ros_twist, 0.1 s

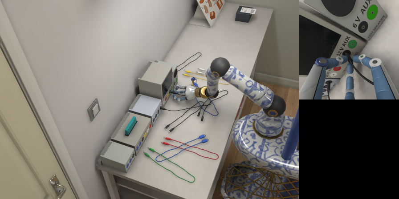R 643 -105 867, 95 2 -33, -33 0 -95, 15, tips 0 -13 143, 13 11 145, -13 10 145. Base. Camera 68 1230 2287, 35 -61 -71, -90 -43 -8

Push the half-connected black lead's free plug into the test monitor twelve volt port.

twist: {linear: {x: -0.041, y: -0.008, z: -0.009}, angular: {x: -0.07, y: -0.52, z: -0.05}}
gripper: {position: 0.017}
thumb: {thumb_x: 0.000, thumb_y: -0.047, thumb_z: 0.021}
index: {index_x: 0.017, index_y: -0.001, index_z: 0.011}
middle: {middle_x: -0.016, middle_y: 0.000, middle_z: 0.011}
cmd_vel: {linear: {x: 0.000, y: 0.000}, angular: {z: 0.00}}
